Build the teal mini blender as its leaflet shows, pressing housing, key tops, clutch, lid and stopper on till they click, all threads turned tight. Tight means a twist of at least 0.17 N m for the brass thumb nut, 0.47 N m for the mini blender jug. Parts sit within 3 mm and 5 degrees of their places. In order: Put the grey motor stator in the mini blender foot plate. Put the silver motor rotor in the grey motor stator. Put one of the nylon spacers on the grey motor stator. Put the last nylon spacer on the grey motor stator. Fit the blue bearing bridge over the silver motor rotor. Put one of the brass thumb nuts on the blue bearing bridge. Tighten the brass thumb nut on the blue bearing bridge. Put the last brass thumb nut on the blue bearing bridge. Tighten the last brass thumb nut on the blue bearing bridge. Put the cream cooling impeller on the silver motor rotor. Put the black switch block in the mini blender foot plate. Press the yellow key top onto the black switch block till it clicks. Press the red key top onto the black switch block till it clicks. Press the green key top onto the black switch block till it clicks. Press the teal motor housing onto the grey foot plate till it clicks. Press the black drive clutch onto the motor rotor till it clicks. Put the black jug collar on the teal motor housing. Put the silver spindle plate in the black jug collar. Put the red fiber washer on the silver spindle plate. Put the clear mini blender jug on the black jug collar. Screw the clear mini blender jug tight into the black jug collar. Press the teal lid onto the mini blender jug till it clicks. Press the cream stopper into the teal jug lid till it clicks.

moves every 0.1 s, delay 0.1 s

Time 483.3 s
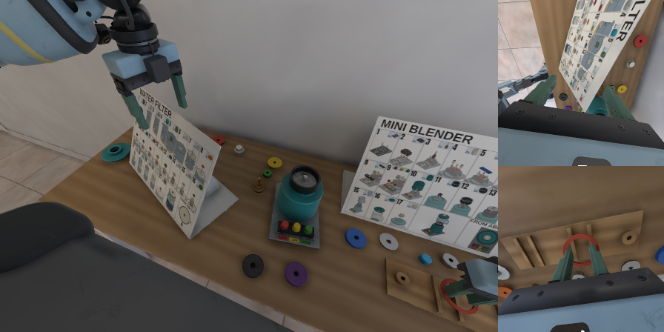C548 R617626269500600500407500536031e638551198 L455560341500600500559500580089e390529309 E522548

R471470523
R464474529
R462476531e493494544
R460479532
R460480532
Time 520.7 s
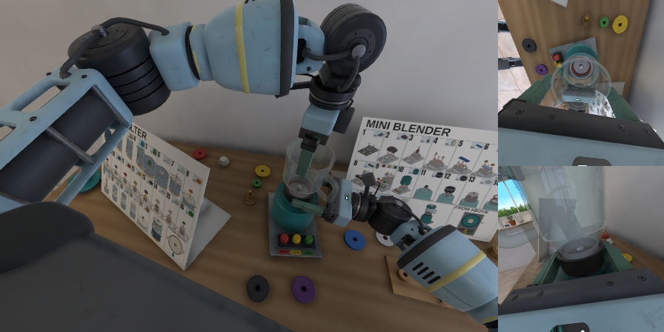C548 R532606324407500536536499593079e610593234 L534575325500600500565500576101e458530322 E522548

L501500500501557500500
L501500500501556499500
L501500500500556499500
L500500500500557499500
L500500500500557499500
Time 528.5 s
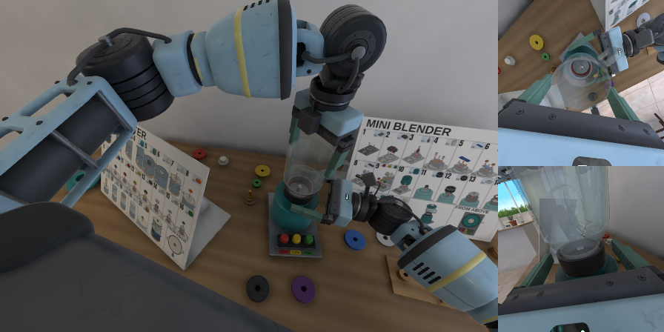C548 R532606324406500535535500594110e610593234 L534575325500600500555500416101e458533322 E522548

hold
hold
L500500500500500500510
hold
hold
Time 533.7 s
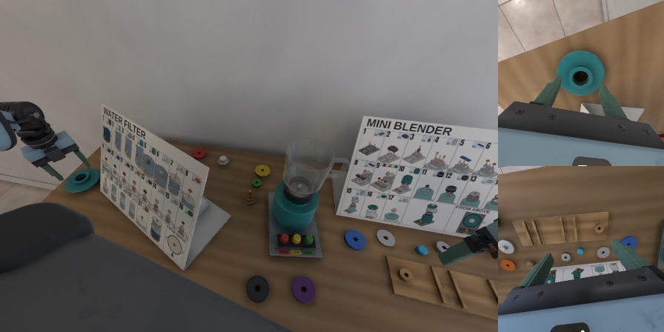C548 R613605279500600500401500510110e638549206 L354625356500600500567500574070e366547284 E522548

hold
hold
L500509500
L499518500
L499523500
L500521500
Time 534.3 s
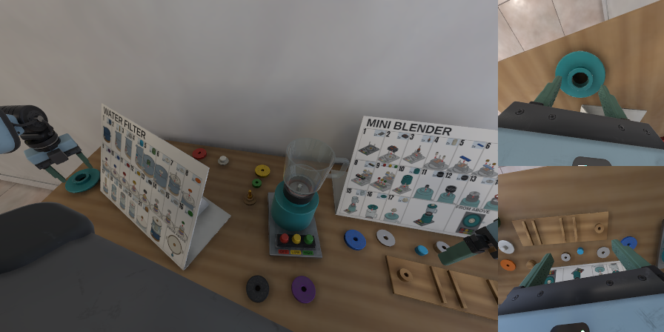C548 R613605279500600500401500510110e638549206 L354630356500600500567500574070e367548286 E522548

L500513500
L499504499500499500500
L500500500
hold
L501500500500500500460
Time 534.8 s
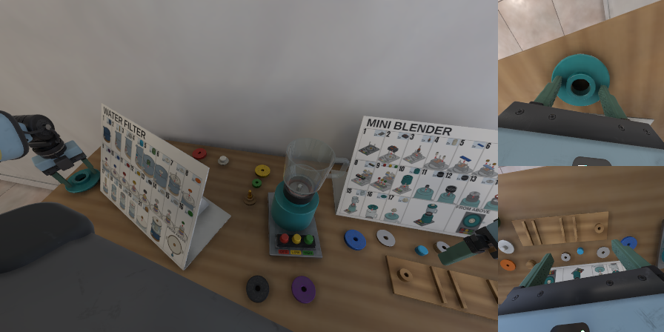C548 R613605279500600500401500510110e638549206 L354634357500600500566500575070e368549287 E522548

L500500500500500500460
L500500500500500500460
L500500500500500500460
L500498500500500500490
L500491500500500500490
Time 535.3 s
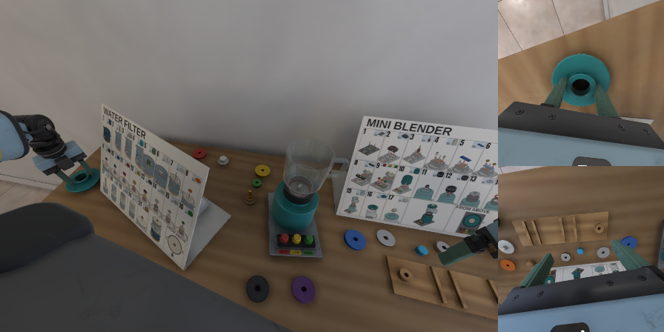C548 R613605279500600500401500510110e638549206 L354634356500600500566500575050e368549287 E522548

L500482500500500500490
L500470500
L501461498
L507459486
L514462473
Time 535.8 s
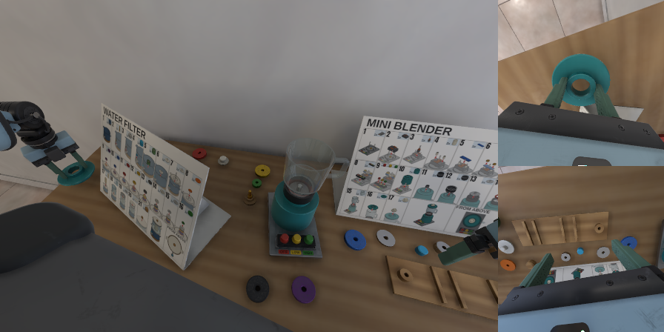C548 R613605279500600500401500510110e638549206 L355620355500600501566499575050e364545279 E522548

L522466465
Re500500499 L529469464499501499500e486501462
L535472466e490505468
L538474468
L540476469
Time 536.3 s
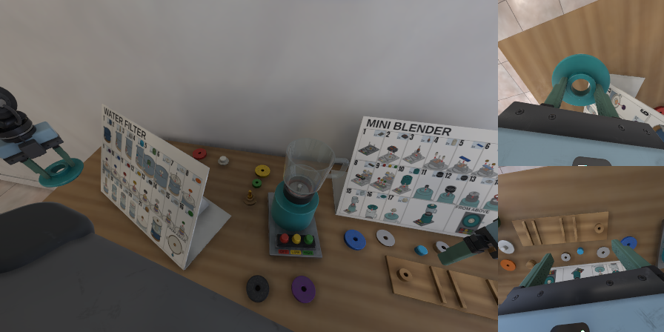C548 R613605279500600500401500510110e638549206 L369603338500600501567499574050e357545260 E522548

L542476471
L544477473
L545477475
L547478476e500502503
L548479478e502502510
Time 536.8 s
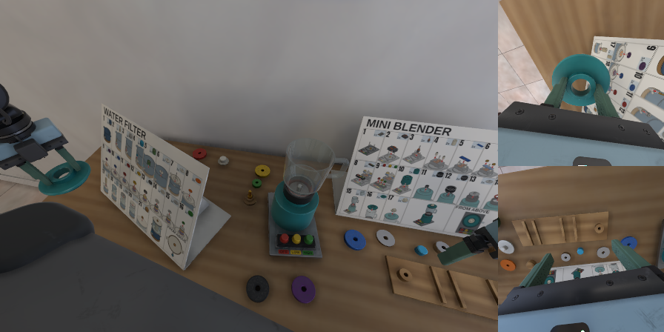C548 R613605279500600500401500510110e638549206 L392590324500600501567500575050e356545256 E522548

L548479480e504499517
L549479481e505497524
L550480483
L551480484
L552481485
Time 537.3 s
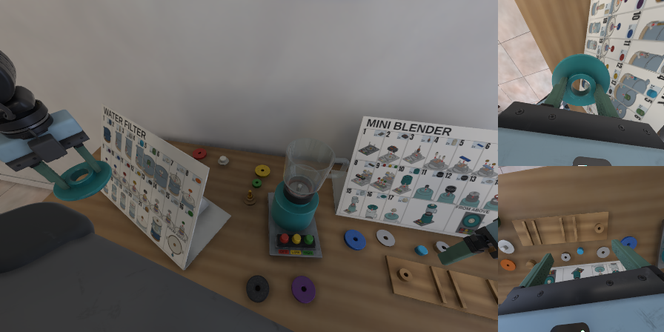C548 R613605279500600500401500510110e638549206 L417579314500600501567499575050e359543270 E522548

L552481487
L552481489
L552482490
L552483492e538482548
L552483494e544478545
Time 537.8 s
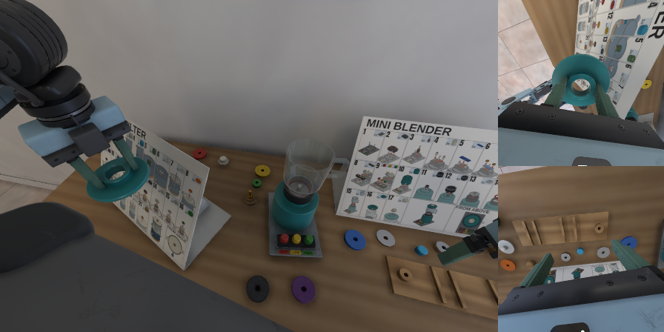C548 R613605279500600500401500510110e638549206 L445569308500600501567499574050e375535296 E522548

L552483495e548477541
L553484497500499500500e551480538
L554486499e555481533
L553487500500500500500e554481526
L553486502e553481520
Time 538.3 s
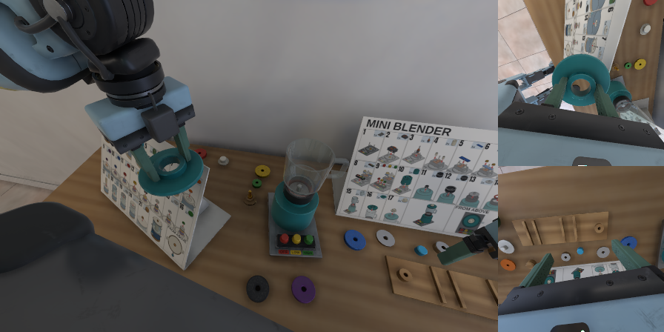C548 R613605279500600500401500510110e638549206 L474561306500600500566500575050e403524315 E522548

L553487504
L554489506
L554490509
L554492512
L553494514e548492501
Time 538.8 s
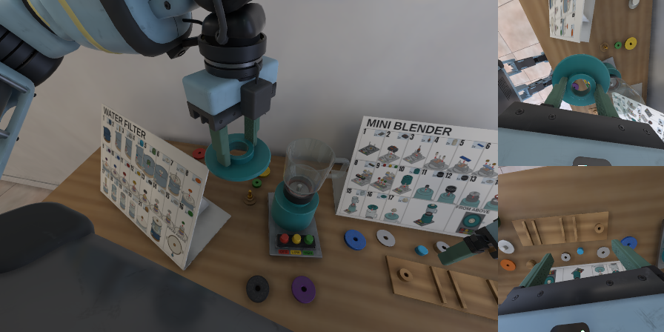C548 R613605279500600500401500510110e638549206 L500554309500600500566500575050e426518321 E522548

L552496518
L550499522
L545506526
L538511527
L524513521
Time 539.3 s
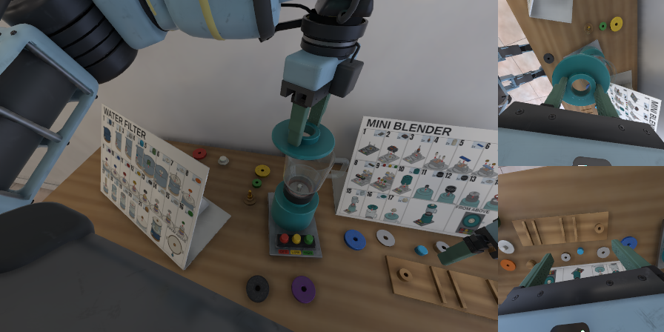C548 R613605279500600500401500510110e638549206 L529554320500600499566501575050e456518319 E522548

L511514513
L503509507
hold
L499501500
hold
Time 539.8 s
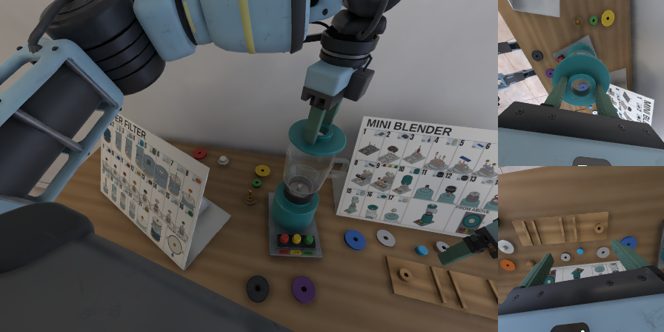C548 R613605279500600500401500510110e638549206 L534558325500600500566500575050e459520319 E522548

hold
L500511501
L501522501
L501521500
L500513500
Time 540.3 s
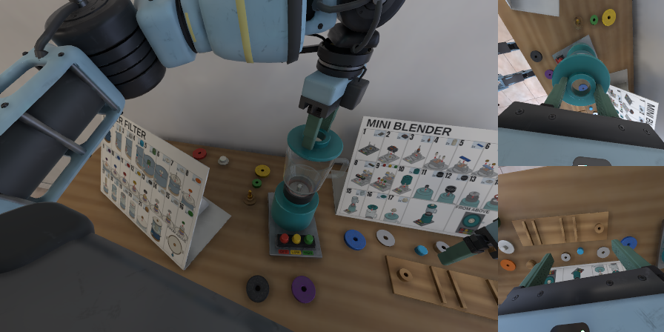C548 R613605279500600500401500510110e638549206 L534563325500600500566500575050e458522320 E522548

L500511500
L500512500
L500512500
L500512500
L500516500500500500500
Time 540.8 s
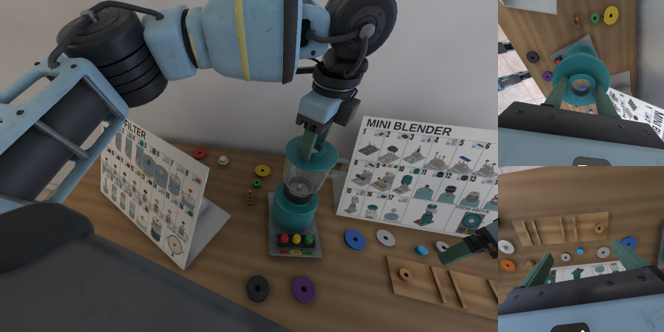C548 R613605279500600500401500510110e638549206 L534570325501600500566499575050e458526321 E522548

L500520500
L500520500
L500520500
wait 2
L500514500
L500508500e500501501
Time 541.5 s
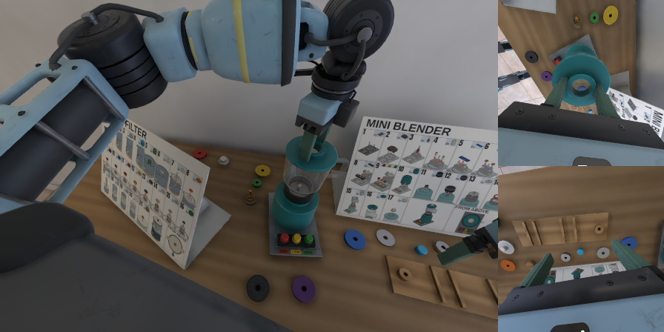C548 R613605279500600500401500510110e638549207 L534570326501600501566499575050e458526322 E522548

L500503500e500497499
L500498500
L500497500
hold
hold
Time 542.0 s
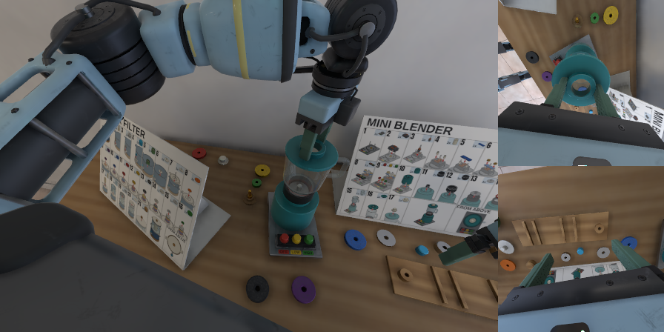C548 R613604278500600500401500510110e638549206 L534569325500600500566500575050e457524321 E522548

L500498499
hold
L500500500
L500502500500500500511
hold
hold
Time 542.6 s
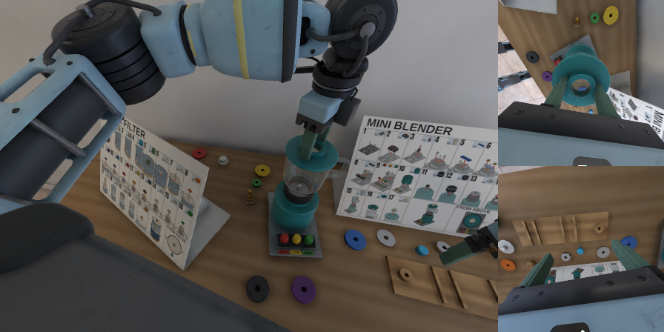C548 R613604278500600500401500510110e638549206 L534569325501600500566499575059e457524321 E522548

hold
hold
hold
R498495504500500500493e499494506 L500492500
R495487510 L499483501
R492476518500500500493 L491477502
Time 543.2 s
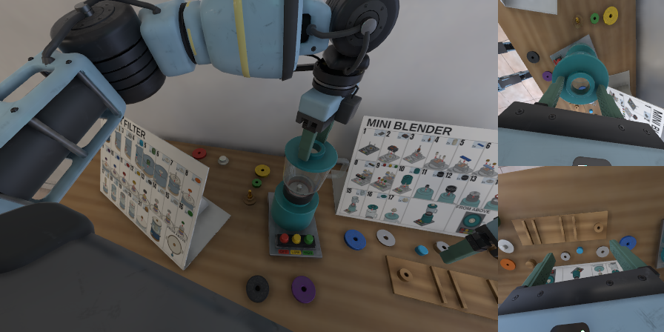C548 R612602281500600500401500510103e637548208 L534566325501600501566499575061e458523321 E522548

R489468525 L480479504
R486461529500500500493 L465482508
R485460530 L452488511
R486460530500500500493 L446494512
R486460531 L445497512
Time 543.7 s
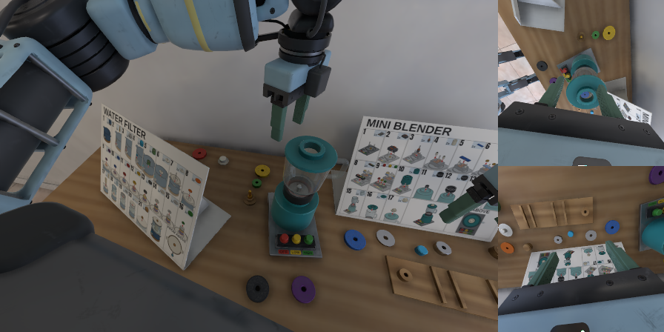C548 R605583296500600500401500510082e633541225 L514558329501600501566499575061e439521322 E522548

R487461530500500500493 L445499512
R487464527e483475529 L446500512
R490473520500500500493e487475518 L446500512
R494483513e491482511 L445501512
R498493506500500500493 L446502511499500501500
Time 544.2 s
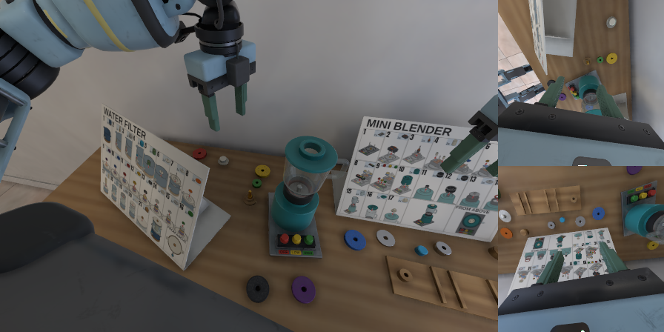C548 R600567308500600500401500511068e626530238 L484558336501600501566499575061e412525319 E522548

L446502512e458506484
R501500500500500500493 L447503512e459505481
L450503511
R500500499500500500493 L462503508
L476502505
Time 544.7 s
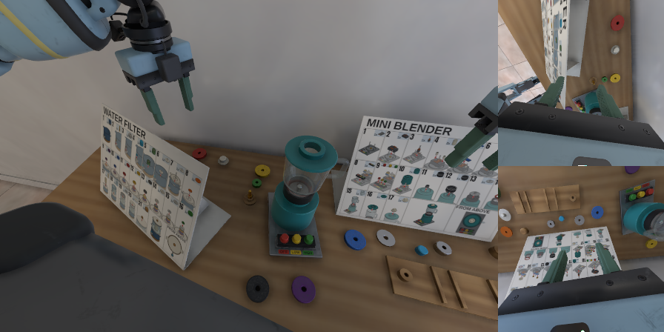C548 R600566309500600500401500510048e625530239 L459559341500600500566500575061e395528311 E522548

R501501500500500500494 L489501503
hold
L500500500
hold
hold
B500502501
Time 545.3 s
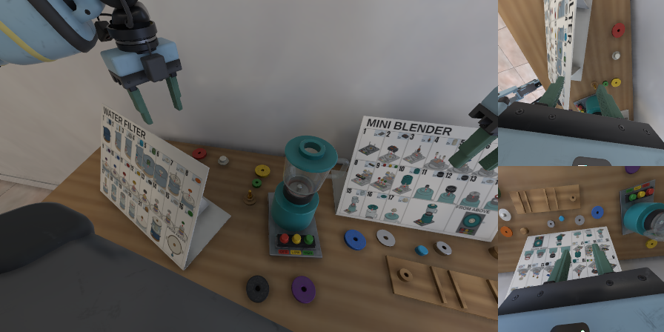C548 R600566308500600500401500510041e625530239 L455560342500600500566500575061e390529309 E522548

B500505502
B500509502
B500513503
B500517505
B500520506
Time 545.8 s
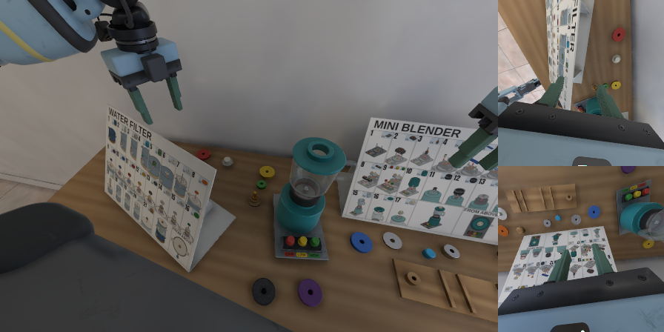C548 R600566308500600500401500510041e625530239 L455560342500600500566500575061e390529309 E522548

B499523507
B499525507
B500528508
B500531509
B499534510
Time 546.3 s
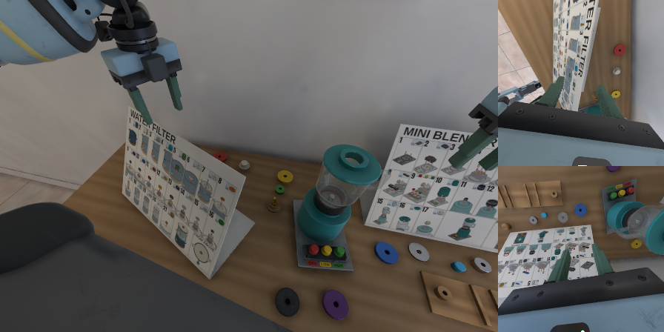C548 R600566308500600500401500510041e627530238 L455559342500600500566500575061e392529309 E522548

B499535510
B499537511
B499538511
B500539511
B500539511
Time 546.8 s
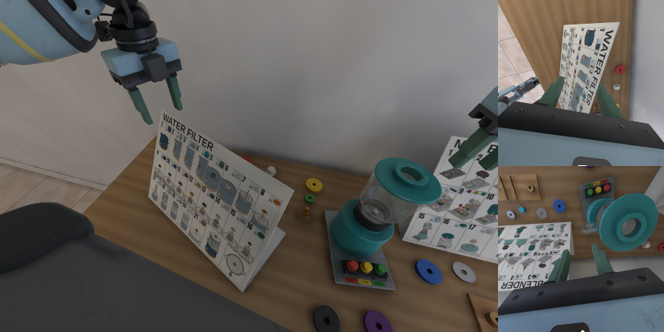C548 R600566308500600500401500510041e625530239 L455560342500600500566500575061e390529309 E522548

B499539512
B499538512
B499538511
B499537511
B499536511
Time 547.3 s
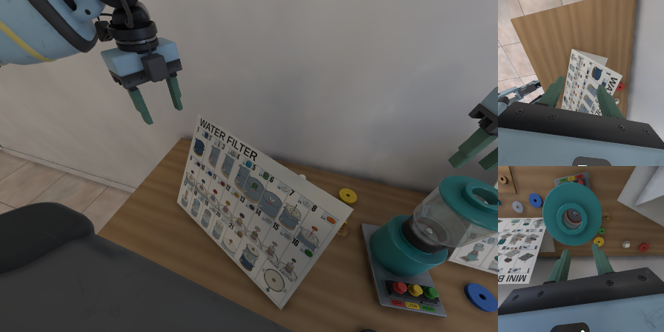C548 R600566308500600500401500510041e627530238 L455560342500600500566500575061e393529309 E522548

B500535510
B500533509
B500530509
B499527508
B499525507
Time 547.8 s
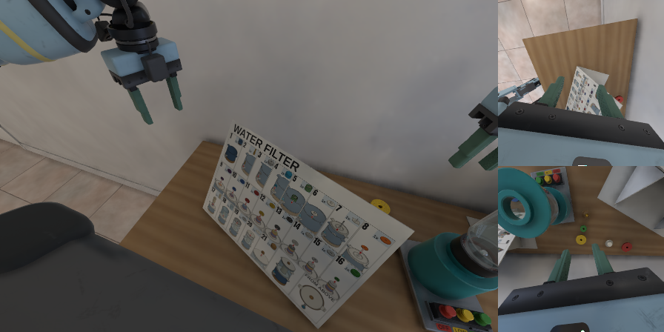C548 R600566308500600500401500510041e625530239 L455560342500600500566500575061e390529309 E522548

B500522506
B500518506
B500514505
B500511503
B500508502
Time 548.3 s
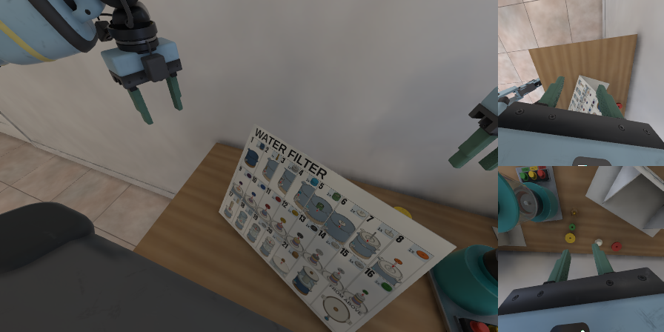C548 R600566308500600500401500510041e625530239 L455560342500600500566500575061e390529309 E522548

hold
R500500500
hold
hold
hold
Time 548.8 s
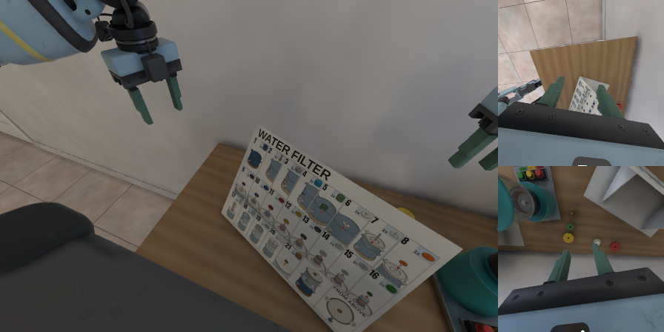C548 R600566308500600500401500510041e625530239 L455560342500600500566500575061e390529309 E522548

hold
E490500
E466500
E432500
E400500
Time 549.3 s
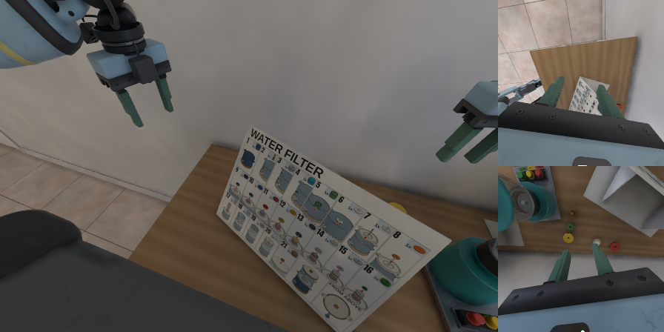C548 R590566319500600500400500499041e623530253 L443560336500600500557500582061e382529296 E515548

E381500
E379500
E395500
E427500
hold
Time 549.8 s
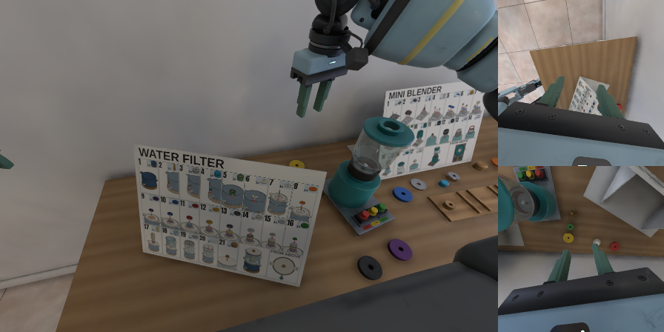C548 R532566352500600500415500447041e594530313 L397560290500600500507500600061e366529224 E484548

hold
hold
hold
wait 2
R500501500
R497506501
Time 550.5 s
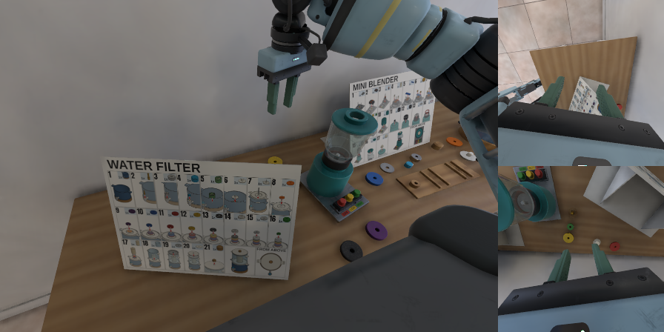C548 R520566354500600500420500440041e586530321 L392560280500600500497500600061e367529212 E479548

R493513503
R487525506501500501500
R482535508502500501500
R479541509502500501500
R478543510502500502500
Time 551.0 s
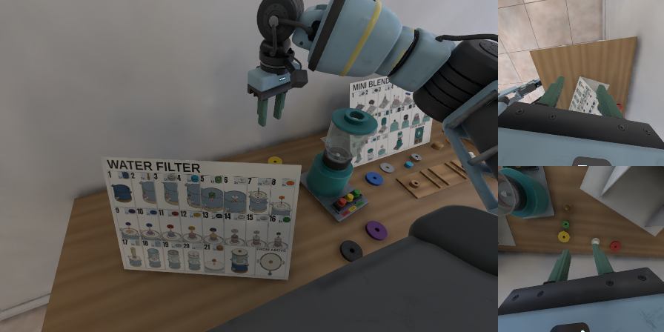C548 R513580357499600502420500440041e581536323 L392560280500600500497500600061e367529212 E479548

R477544510502500502500
R478544510502500501500
R478543510502500501500
R478543510503500502500
R477543510
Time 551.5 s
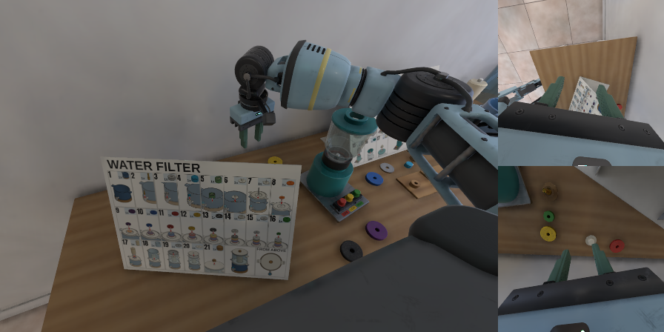C548 R501604363496600505420500440041e571547324 L392560280500600500497500600061e367529212 E479548

R477544510502500501500
R478542509502500502500
R481538508502500502500
R486528507502500501500
R491518504
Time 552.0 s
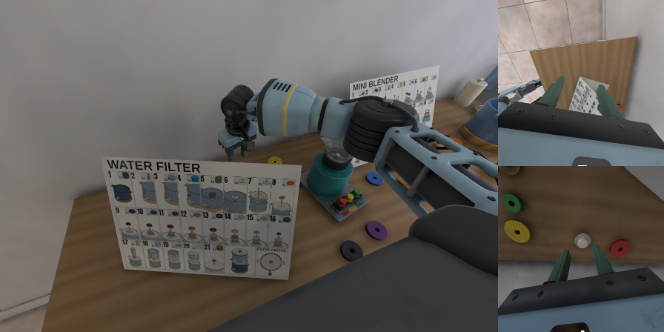C548 R491623367494600507420500440041e560556323 L392560280500600500497500600061e367529212 E479548

R495508502
hold
hold
hold
hold
R501510502501500500500
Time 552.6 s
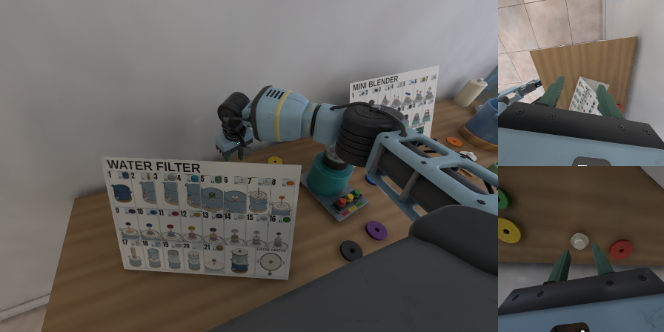C548 R489627368494599508420500439041e557559323 L392560280500600500497500600061e367529212 E479548

R501520504501500501500
R500526503
R499523503
R499515501
hold
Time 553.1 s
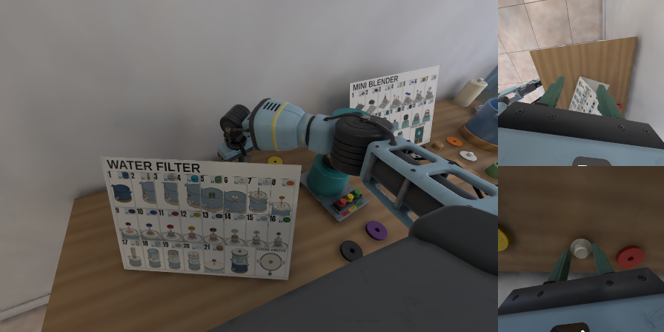C548 R489637369493599509420500439041e554564321 L392560280500600500497500600061e367529212 E479548

hold
hold
R500500500500500500460
hold
hold
hold
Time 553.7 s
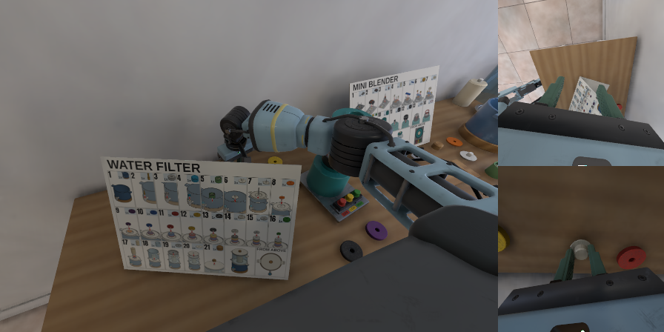C548 R489637369493599509420500439025e554564321 L392560280500600500497500600061e367529212 E479548

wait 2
R500496500
R500489499
R501477499
R502466497
R506458496500501500500
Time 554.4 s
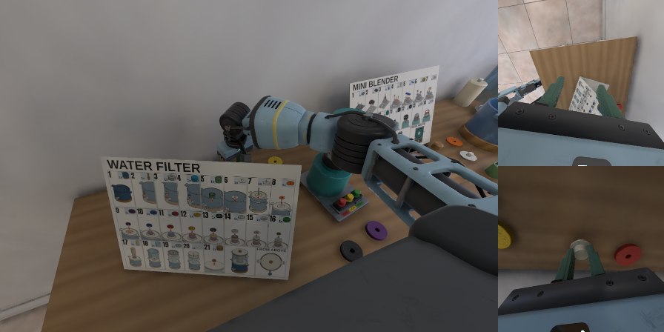C548 R490630369493599509420500439024e557560323 L392560280500600500497500600061e367529212 E479548

R510454496500502500500
R516452497499503500500e522473504
R523454496499504499500
R529456494499504499500
R532458493500503500500
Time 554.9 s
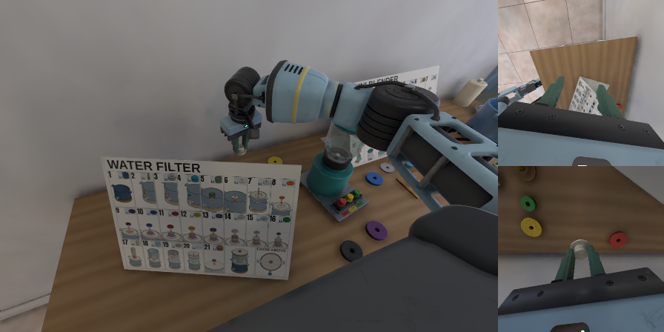C548 R498606367494599510417501444024e570547324 L392560280500600500497500600061e367529212 E479548

R534459494500503500500
R535461493499504500500
R537462493499504500500
R538463493500504500500
R539465493500504500500
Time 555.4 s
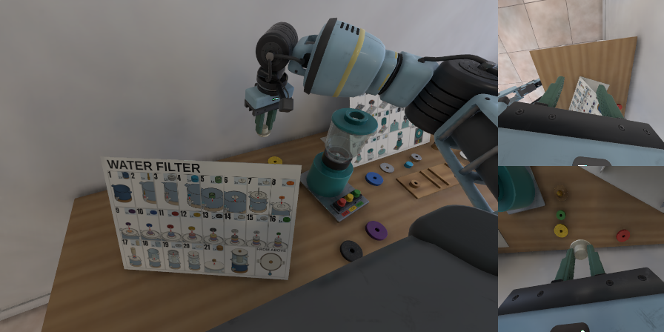C548 R517584363494599510414500449024e589538321 L392560280500600500497500600061e367529212 E479548

R540466492499504500500
R540467492499504500500
R541468492500503500500
R542469492500503499500
R544471492500504499500e528490482
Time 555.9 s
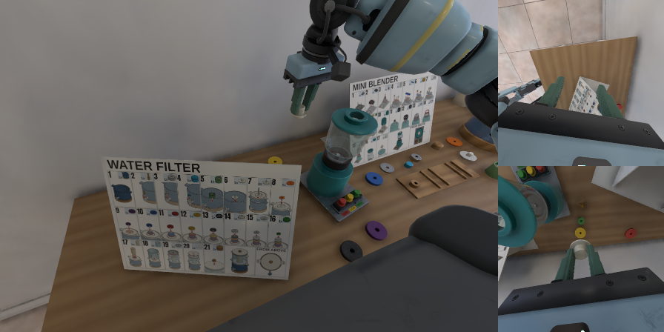C548 R536568359495599510411500455024e602534315 L392560280500600500497500600061e367529212 E479548

R545474492500504500500e529491480
R547478491500504500500
R544486491499503500500
R537498493499503500500
R526510496
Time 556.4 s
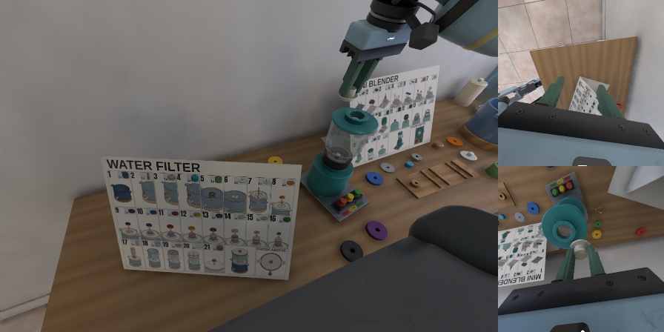C548 R562555354495599511408500462024e620531303 L392559280500600500497500600061e367529212 E479548

R513516499500502499500
R504514500
hold
hold
hold
